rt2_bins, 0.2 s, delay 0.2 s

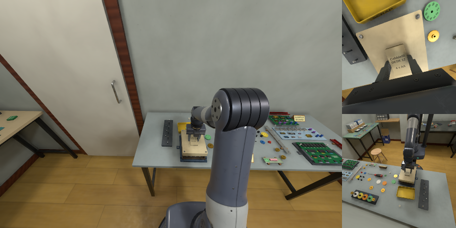R 496 14 899, 1 0 -100, -1 -100 0, 47. Base. Camera 26 155 1504, 77 1 -64, 2 -100 0

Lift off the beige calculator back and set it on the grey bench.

0 127 144 138 128 128 128 168 128 128 128
